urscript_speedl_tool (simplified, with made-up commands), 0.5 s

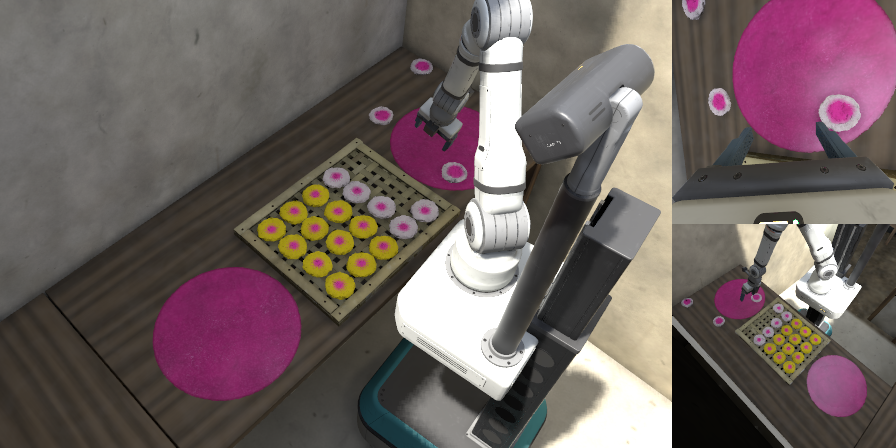R 272 1248 1235, -5 93 35, 73 27 -63, 90. Base. Camera 1360, 0 80 60, 100 -1 0

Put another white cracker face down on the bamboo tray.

speedl(in_tool([0.010, 0.105, 0.002, -0.19, 0.33, -0.15]), a=5)
rq_move(47)
set_base([0.000, 0.000, 0.000])
